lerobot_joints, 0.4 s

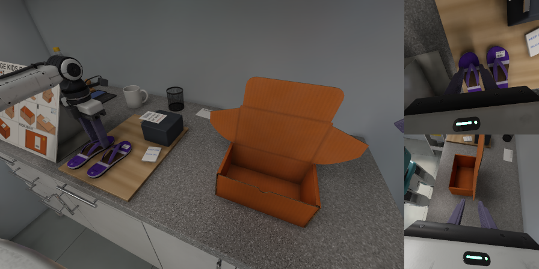R joints 109 42 -90 60 128 -95 -64, 556 -213 245, 0 56 -83, 100 0 0, 39. L joints 80 79 -76 77 87 -94 -4, 426 574 39, 0 0 -100, -3 -100 0, 46. Torso joints 373. Base. Head 25 38. Camera 148 37 445, 71 33 -62, 42 -91 0
{"right_j1.pos": 108.6, "right_j2.pos": 41.7, "right_j3.pos": -89.6, "right_j4.pos": 60.1, "right_j5.pos": 128.0, "right_j6.pos": -94.7, "right_j7.pos": -64.1, "right_grip.pos": 31, "left_j1.pos": 79.8, "left_j2.pos": 79.0, "left_j3.pos": -75.6, "left_j4.pos": 77.0, "left_j5.pos": 87.1, "left_j6.pos": -93.9, "left_j7.pos": -4.2, "left_grip.pos": 36, "t1.pos": 372.7, "forward.pos": 0.0, "left.pos": 0.0, "turn_left.pos": 0.0, "pan.pos": 25.1, "tilt.pos": 38.0}

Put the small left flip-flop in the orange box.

{"right_j1.pos": 108.6, "right_j2.pos": 41.8, "right_j3.pos": -89.6, "right_j4.pos": 60.1, "right_j5.pos": 128.0, "right_j6.pos": -94.7, "right_j7.pos": -64.1, "right_grip.pos": 31, "left_j1.pos": 79.8, "left_j2.pos": 79.0, "left_j3.pos": -75.6, "left_j4.pos": 77.0, "left_j5.pos": 87.1, "left_j6.pos": -93.9, "left_j7.pos": -4.2, "left_grip.pos": 31, "t1.pos": 372.7, "forward.pos": 0.0, "left.pos": 0.0, "turn_left.pos": 0.0, "pan.pos": 25.0, "tilt.pos": 38.0}
